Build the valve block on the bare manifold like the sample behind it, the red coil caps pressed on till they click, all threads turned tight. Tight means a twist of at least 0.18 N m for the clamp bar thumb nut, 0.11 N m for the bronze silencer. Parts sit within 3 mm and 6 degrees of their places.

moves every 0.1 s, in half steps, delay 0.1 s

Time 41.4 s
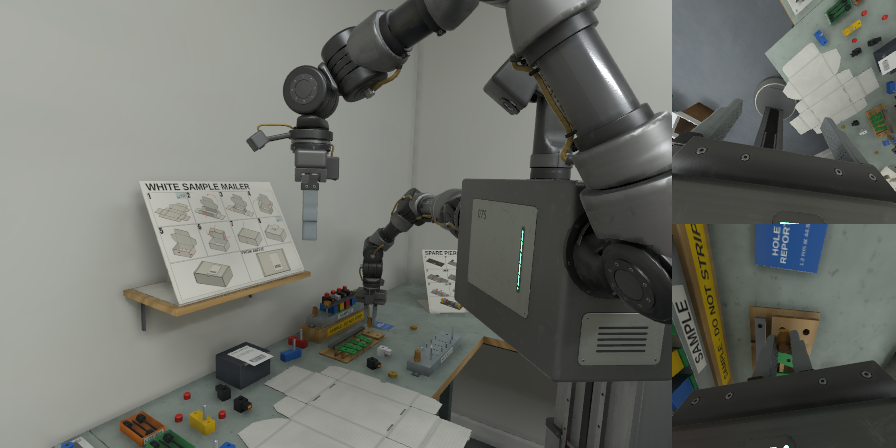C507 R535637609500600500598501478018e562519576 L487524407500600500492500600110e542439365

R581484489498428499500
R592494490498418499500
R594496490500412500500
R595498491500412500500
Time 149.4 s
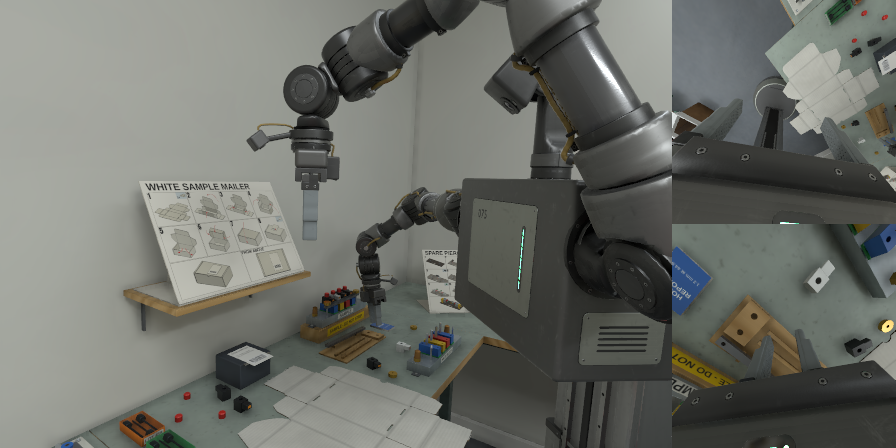C507 R531633595511599492551488415031e565525576 L487524407500600500492500600110e542439365

R409516543508440521500
R433520534508454517500
R459524519507472509500
R483520508505488504500
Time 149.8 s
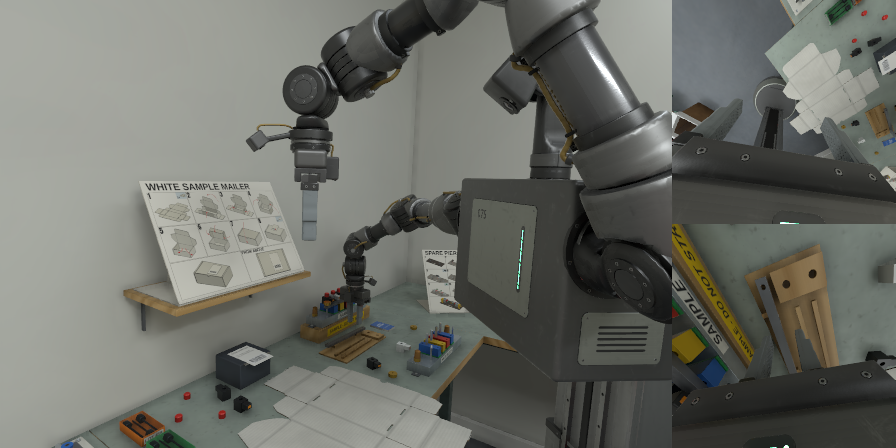C507 R516637602501600499577499437031e557530575 L487524407500600500492500600110e542439365

R495510502
hold
R500500500500500500500
hold
hold
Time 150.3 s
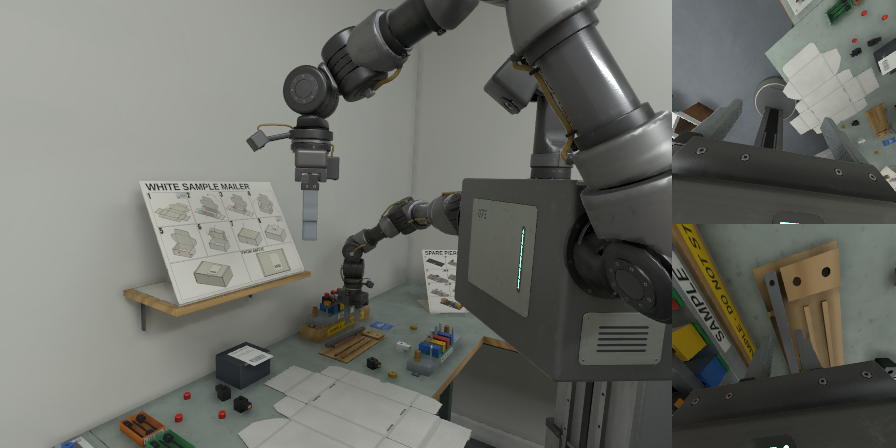C507 R515638602500600500578499438031e556531574 L487524407500600500492500600110e542439365

R492502488
R484506478
R480508472
R480506472
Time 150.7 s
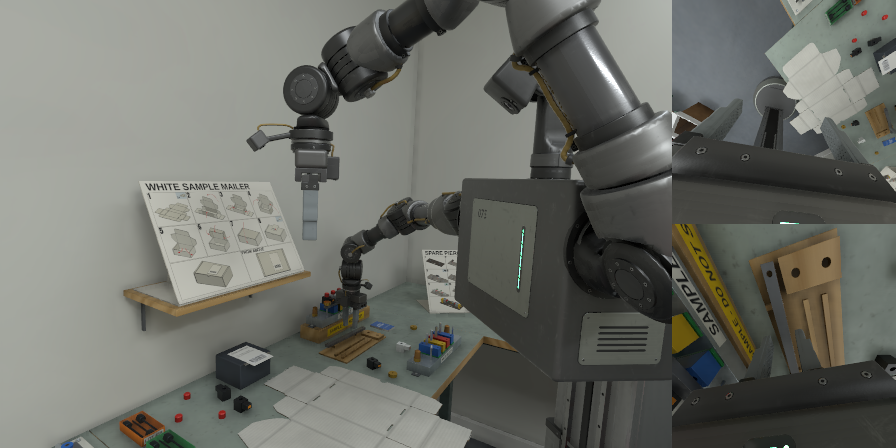C507 R513639599500600500578499438031e555532574 L487524407500600500492500600110e542439365

R485504480
R492506488
R498516495
R501528498
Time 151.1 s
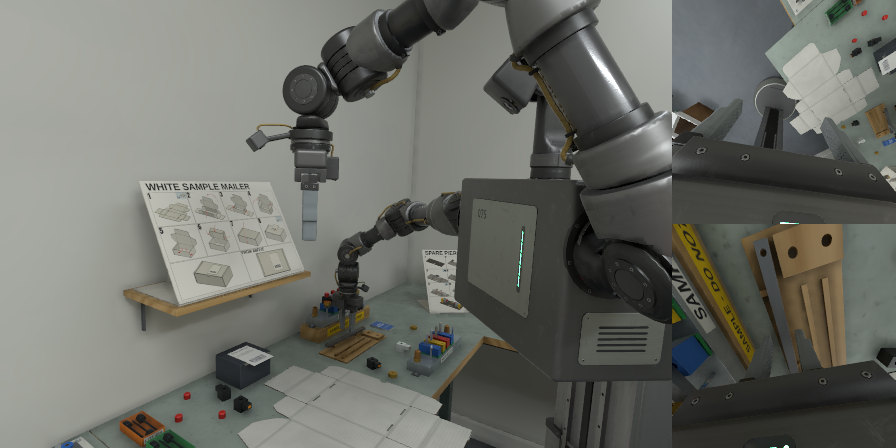C507 R511641596501600500578499438031e553533573 L487524407500600500492500600110e542439365

R500530500e483510493
R500526500
R498514499501498503500
R503506499502498501477
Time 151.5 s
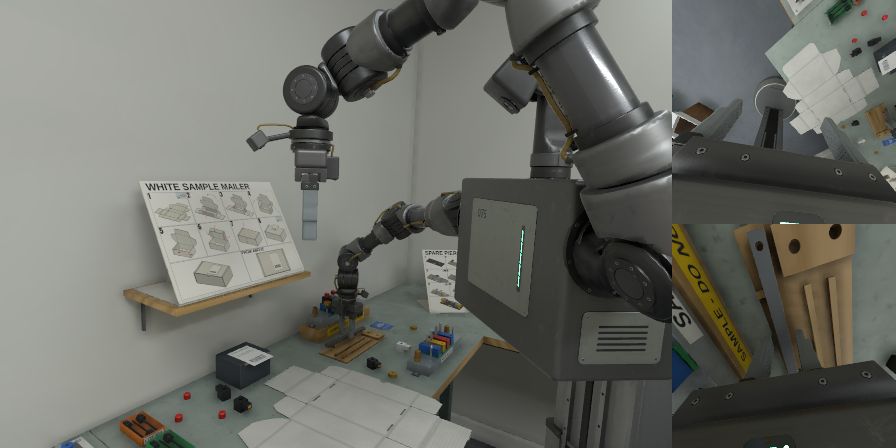C507 R510647596500600500579500438031e551535572 L487524407500600500492500600110e542439365

hold
hold
hold
hold
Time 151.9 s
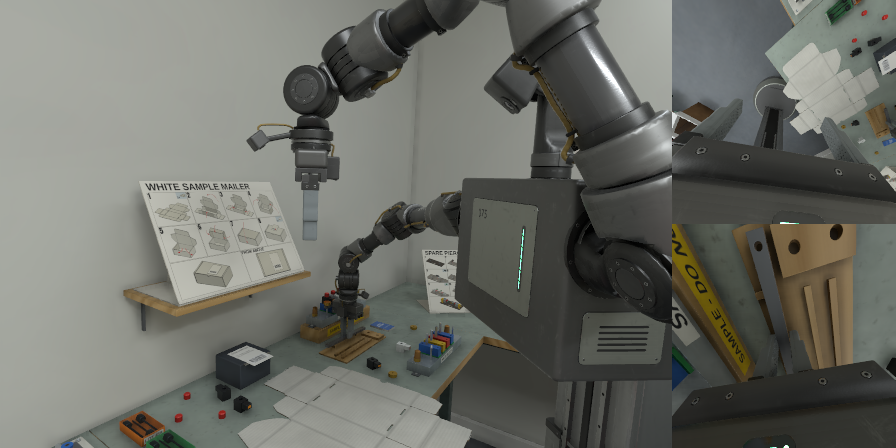C507 R511647596500600500579500438016e551535572 L487524407500600500492500600110e542439365

hold
R500496500
R500480500
R500458500
R507430499
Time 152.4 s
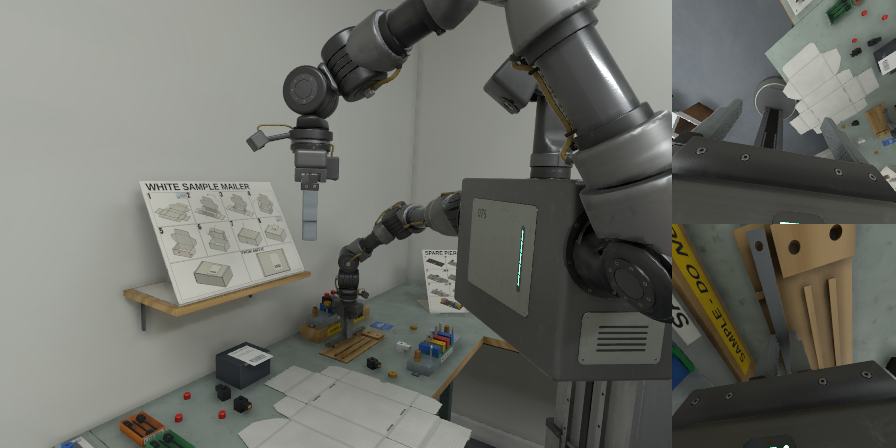C507 R510644596500600501579500439015e553533573 L487524407500600500492500600110e542439365

R518412493
R547414483
R577430474
R600450469498498499500
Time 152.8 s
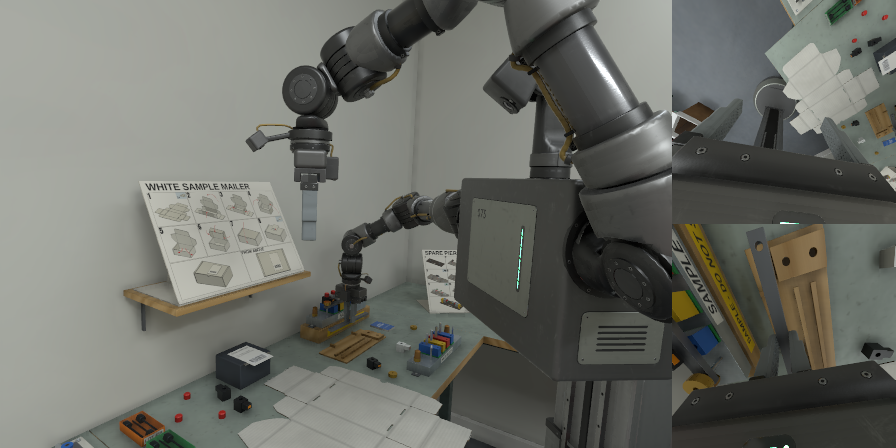C507 R517628594500600501579501439015e568522577 L487524407500600500492500600110e542439365

R608464466
R614480464498498499500e599456497
R614488462e595462491
R615494461498498499500e593462486
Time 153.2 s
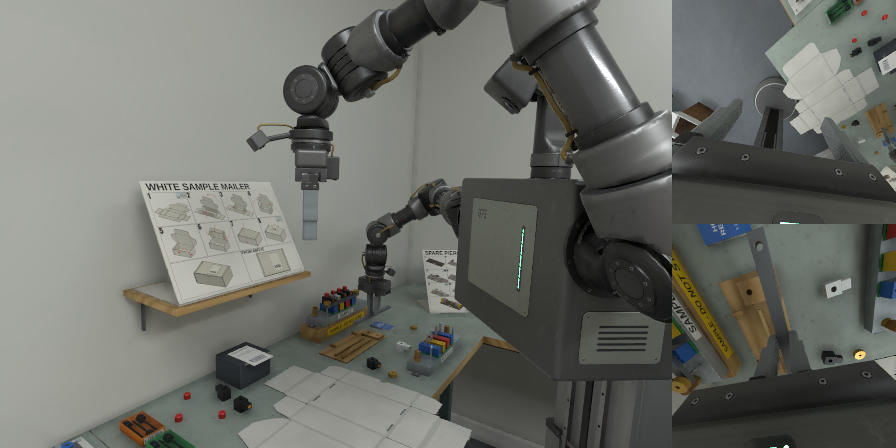C507 R539622587500600501580500440015e589512576 L487524407500600500492500600110e542439365

R614496462500498500500
R616498463500498500500
R616498463500498500500
R616498463498498499500e579470469
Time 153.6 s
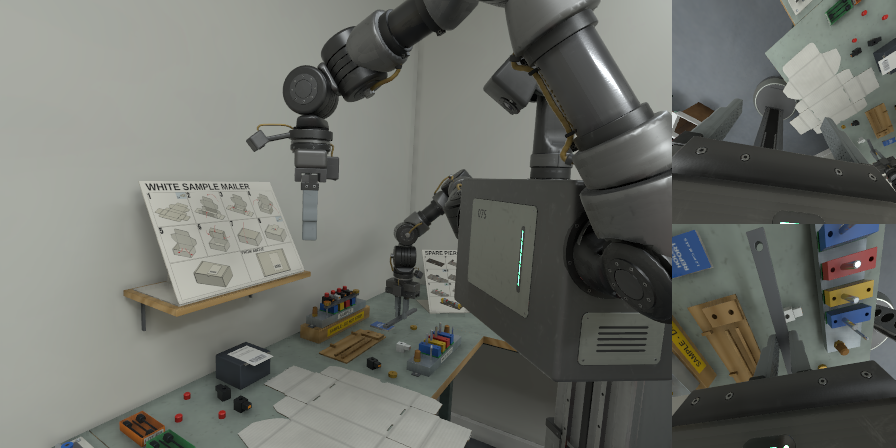C507 R563622579500600501581501441015e606504572 L487524407500600500492500600110e542439365

R614500462498498499500e581478465
R604512467500498500500e571488467
R586522472500498500500e555502474
R556532481
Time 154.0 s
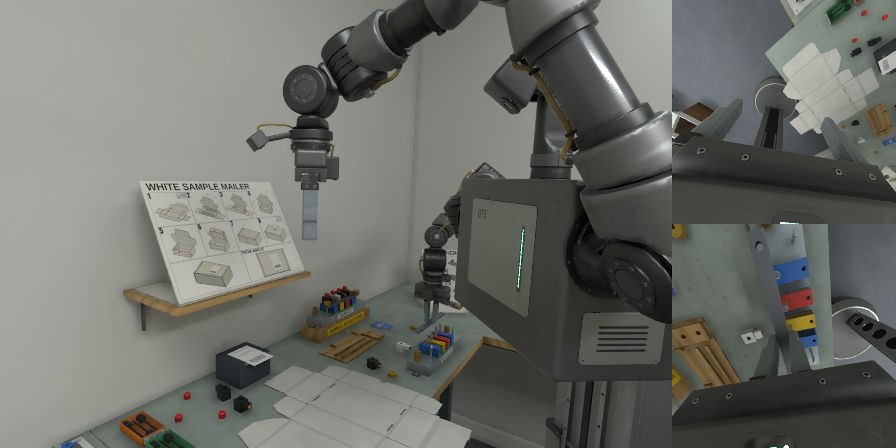C507 R586623571500600500582500442015e620502565 L487524407500600500492500600110e542439365

R526536491
R507524499
hold
hold
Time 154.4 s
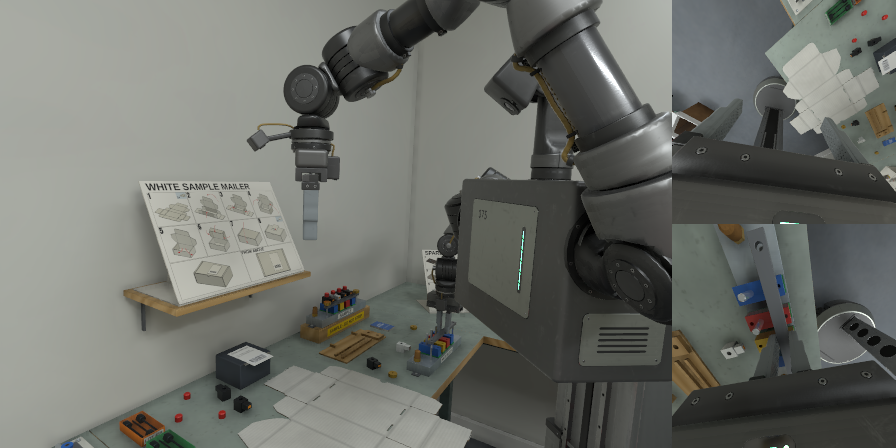C507 R591630570500600500582500442015e622505565 L487524407500600500492500600110e542439365

hold
hold
hold
R500500500500498500500
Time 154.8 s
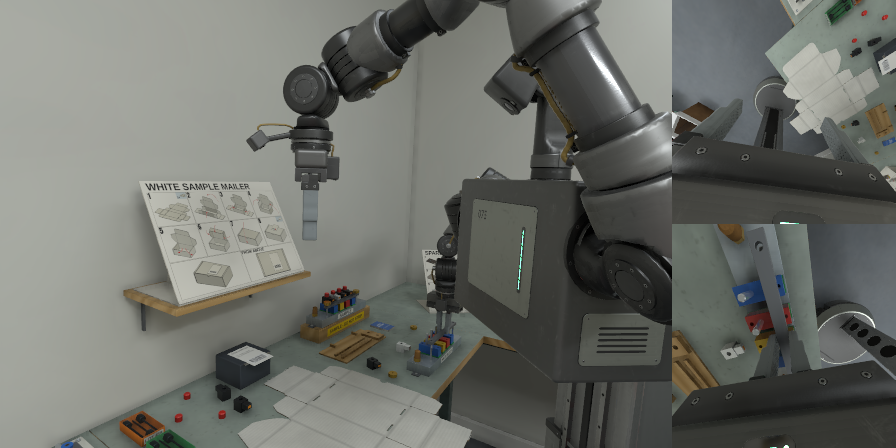C507 R591629570500600500582500442015e622505565 L487524407500600500492500600110e542439365

hold
R501502498501498503500
R502506496
R503508499
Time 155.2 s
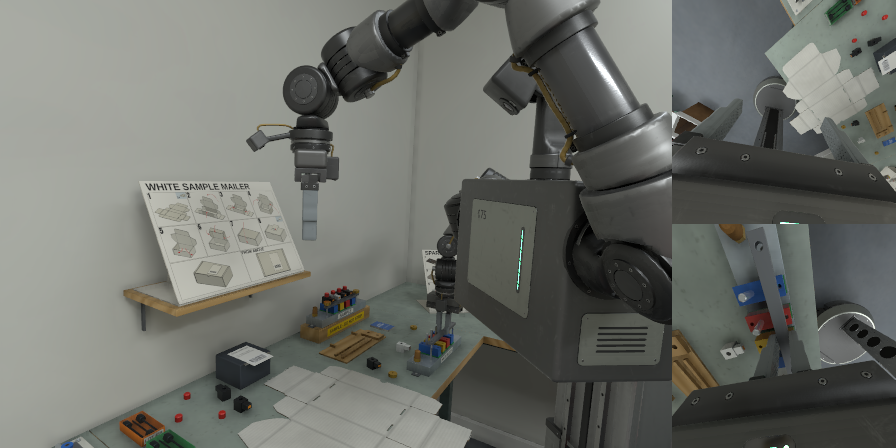C507 R591630570499600500582501443015e622506565 L487524407500600500492500600110e542439365

R500508500
R500508500
R500508500
R500508500
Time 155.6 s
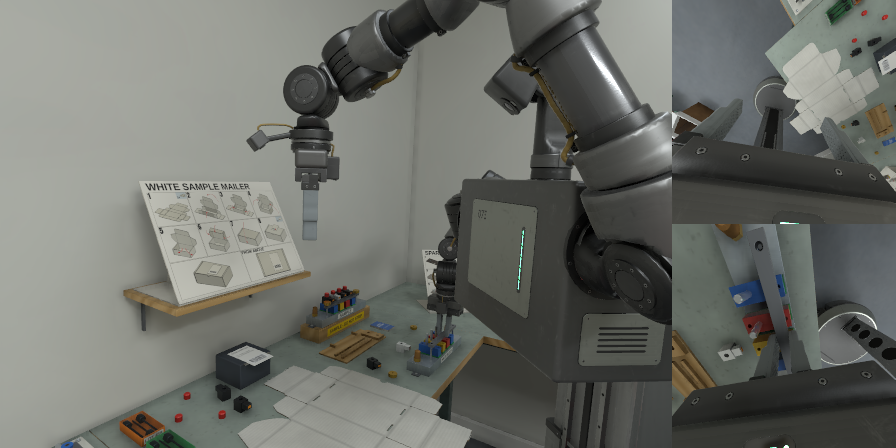C507 R591632570499600500582501443015e622508565 L487524407500600500492500600110e542439365

R501508498
R501508498
R500508500
R500508500
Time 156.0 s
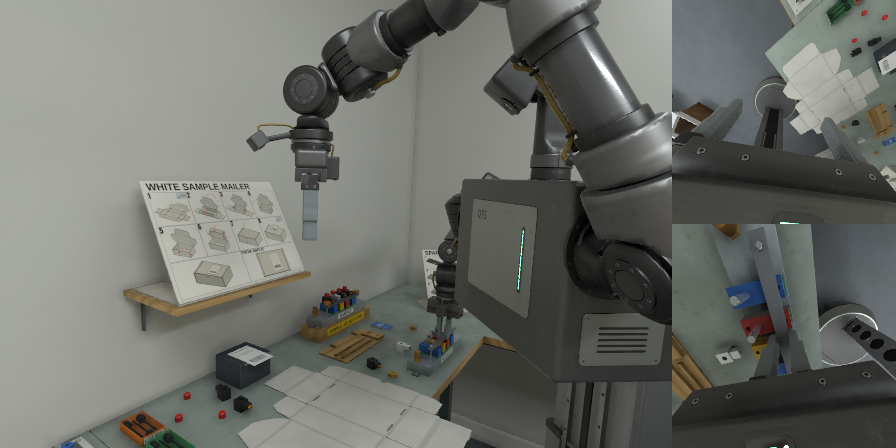C507 R592634570499600500582501443015e621510566 L487524407500600500492500600110e542439365

R498508499
hold
R499502497
hold
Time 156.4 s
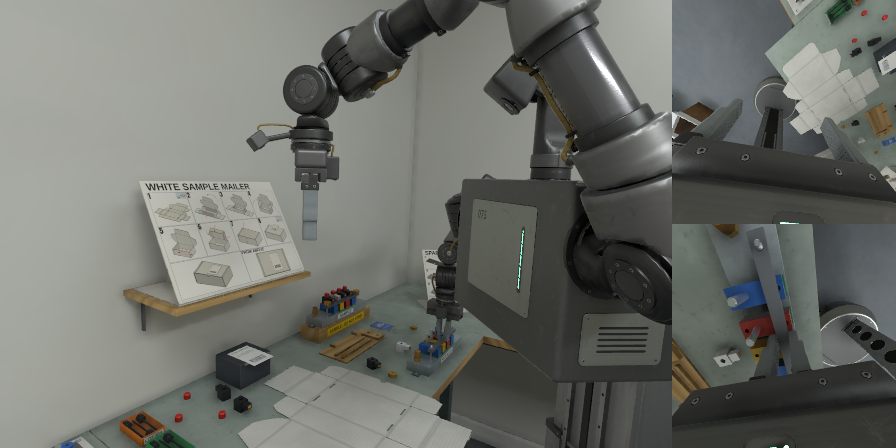C507 R591636570499600501582501443015e621510566 L487524407500600500492500600110e542439365

hold
R500498500
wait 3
R500500500500500500510
R500500500500500500506
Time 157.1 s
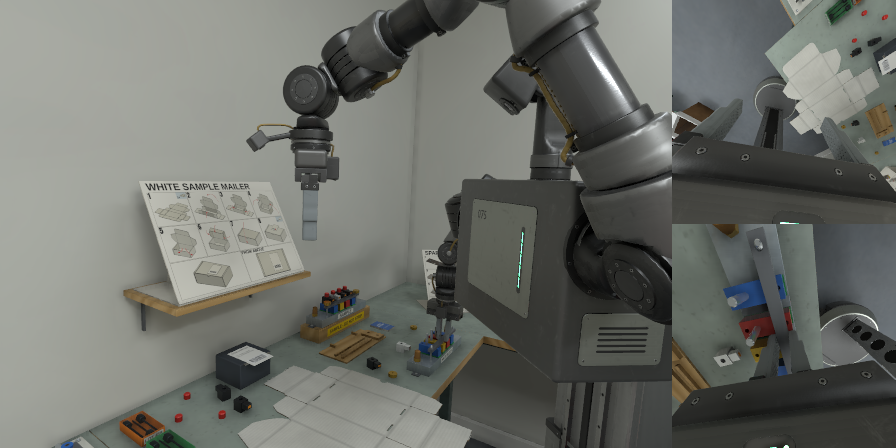C507 R591636570499600500582501443015e621510566 L487524407500600500492500600110e542439365

hold
hold
R500494500
R501478498
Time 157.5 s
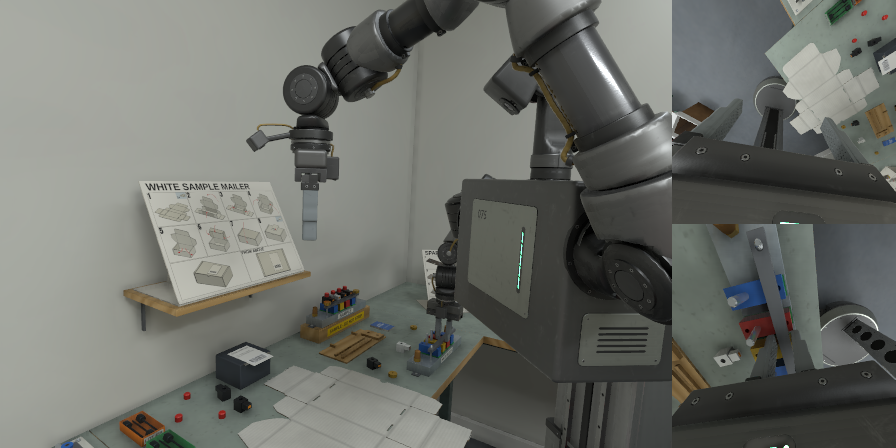C507 R591636570499600500582501443021e621510566 L487524407500600500492500600110e542439365

R501462498
R499446497
R492444492500492500521
R476458481500476500500
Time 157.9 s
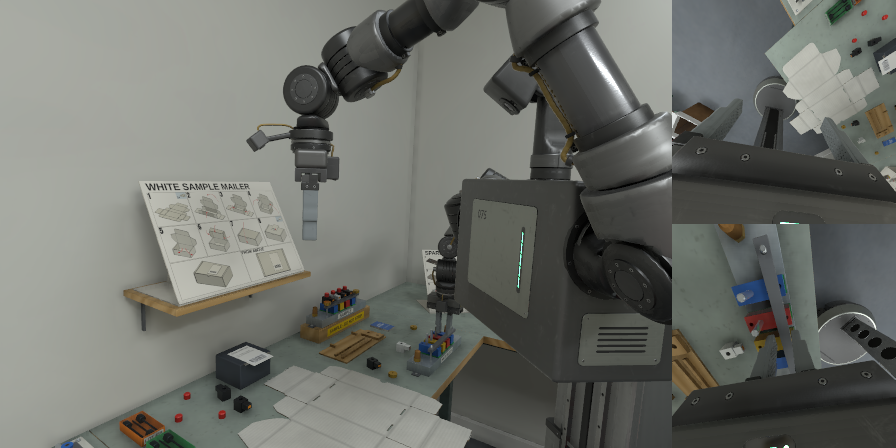C507 R591627569499600501583501444021e622502564 L487524407500600500492500600110e542439365

R458480466498458499500
R437498453498438499500e455512524
R424510443500424500500e443526532
R419514436500416500500e423536536
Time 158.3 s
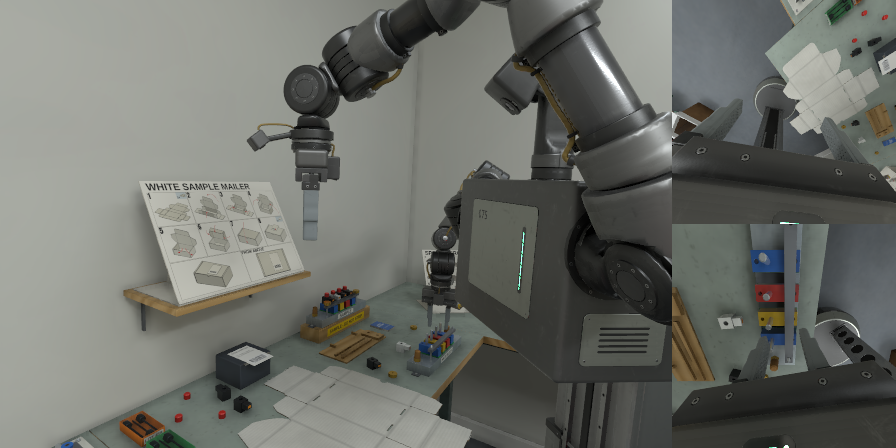C507 R581623562500600500597500476042e614502568 L487524407500600500492500600110e542439365

R416516433500414500500e410542537
R416516433500414500500e402546534
R416520433500414500500e391552529
R416528433500414500500e384560522
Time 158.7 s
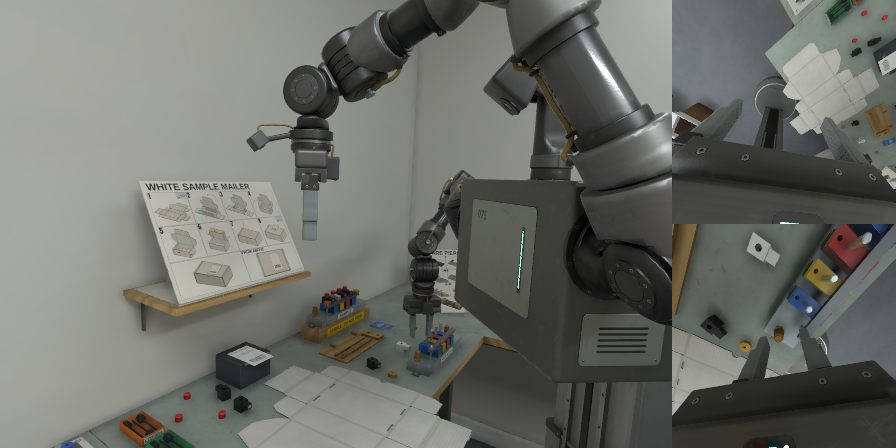C507 R564627548500600500593500538042e593512576 L487524407500600500492500600110e542439365

R420538439500420500500
R430548446500430500500
R447554457500446500500
R468552473500466500500
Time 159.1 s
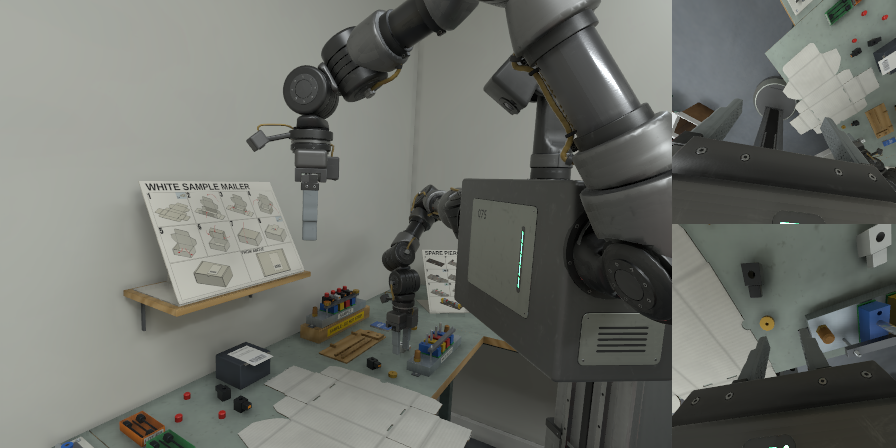C507 R547636536500600500559500581042e568525577 L487524407500600500492500600110e542439365

R484544487500482500500
R495530496
R500516500499498502500
R500506500
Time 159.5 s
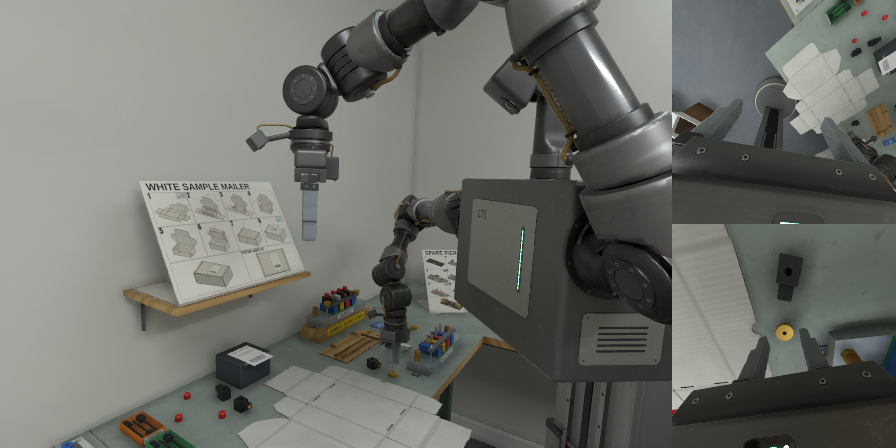C507 R544644534501600500549500587042e562530576 L487524407500600500492500600110e542439365

hold
hold
R503512499
R504524500503500499500
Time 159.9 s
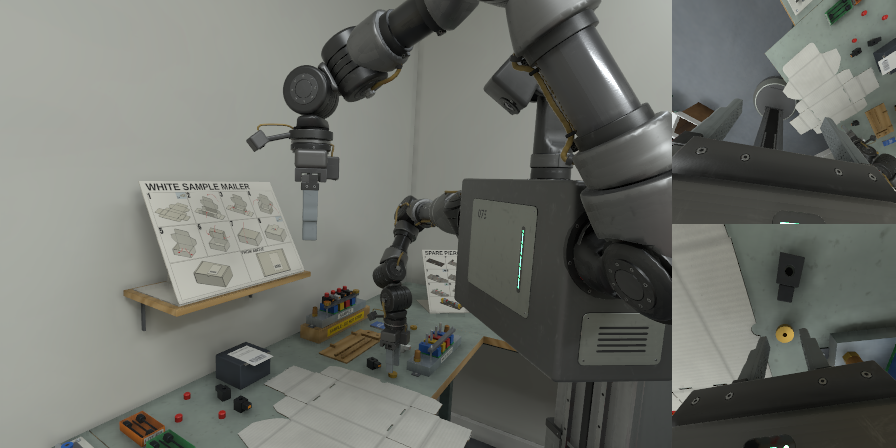C507 R544645534500600499548501587042e561530575 L487524407500600500492500600110e542439365

R503528499
R500524500
R500514500
R502504501500500500474
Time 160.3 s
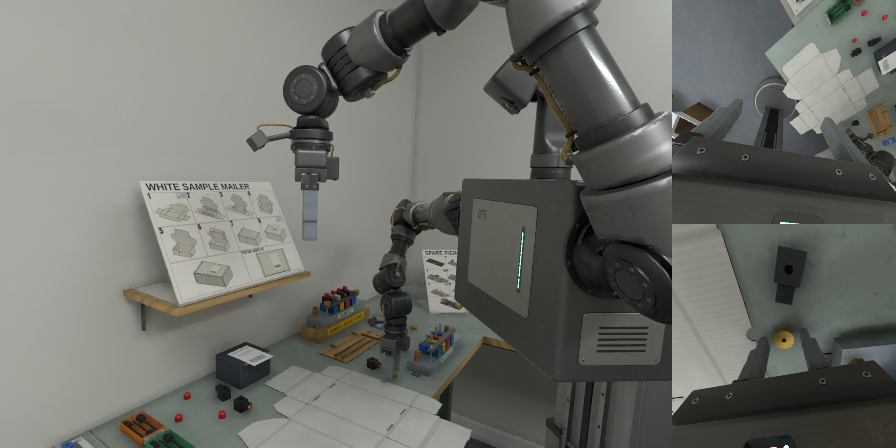C507 R545650534500600501548499588042e558533574 L487524407500600500492500600110e542439365

R500500500
hold
hold
hold
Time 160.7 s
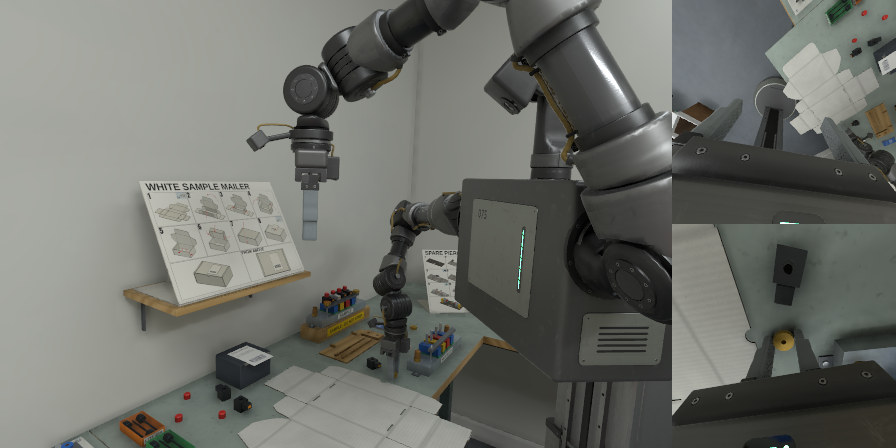C507 R545650534500600500548499587024e558533574 L487524407500600500492500600110e542439365

hold
R500496500
R502476501500498500500
R506452502500490500500
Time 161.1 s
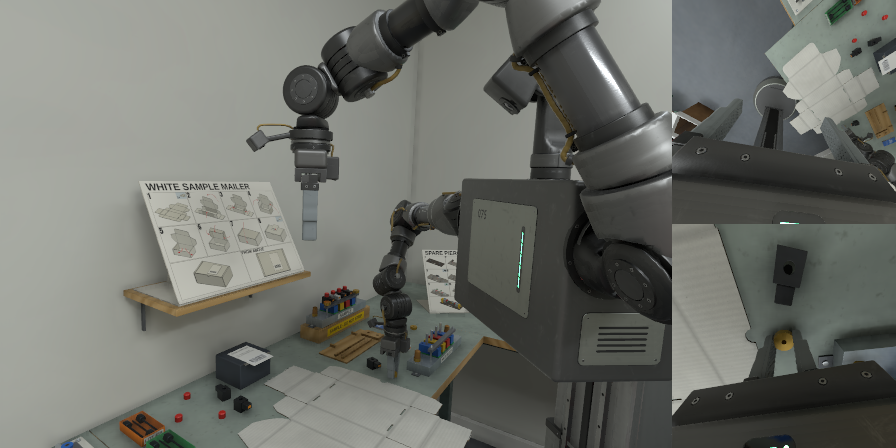C507 R545648534500600500548499588024e559532575 L487524407500600500492500600110e542439365

R523432508500468500500
R540426517500442500500
R553438523498424499500
R560454528498414499500e594450504
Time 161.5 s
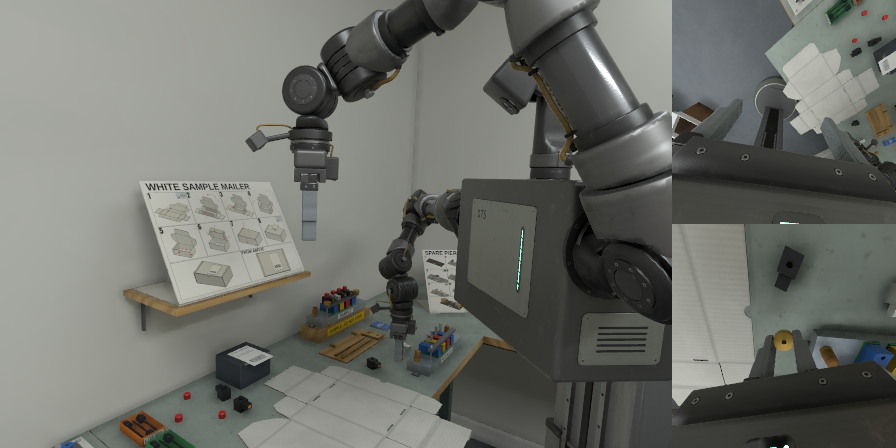C507 R552635537500600500513500599024e574522577 L487524407500600500492500600110e542439365

R561466531500410500500e592458499
R562474529500408500500
R562478529500406500500
R560480528500408500500
